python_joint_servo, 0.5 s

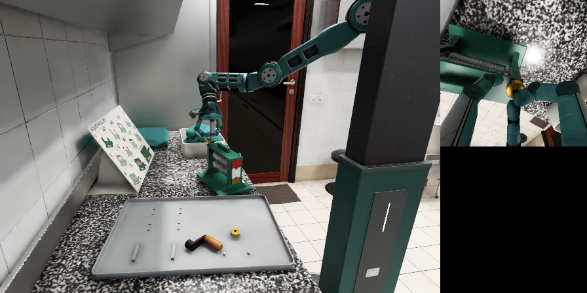R joints -59 50 39 35 -110 63, 288 468 1010, 0 1 -100, 100 5 0, 14, tips 0 -27 159, 8 4 124, -8 5 125. Torso joints 832. Base. Camera -770 631 1358, 93 -18 -33, -19 -98 1
arm.servo_j([-1.033, 0.879, 0.689, 0.612, -1.928, 1.094])
arm.gripper.move(0.014)
arm.move_thumb(0.000, -0.027, 0.159)
arm.move_index(0.008, 0.004, 0.124)
arm.move_middle(-0.008, 0.005, 0.125)
torso.move(0.832)
base.move(0.000, 0.000, 0.000)

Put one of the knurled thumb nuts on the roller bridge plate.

arm.servo_j([-1.032, 0.874, 0.696, 0.609, -1.929, 1.095])
arm.gripper.move(0.028)
arm.move_thumb(0.000, -0.043, 0.158)
arm.move_index(0.011, 0.007, 0.137)
arm.move_middle(-0.011, 0.007, 0.138)
base.move(0.000, 0.000, 0.001)
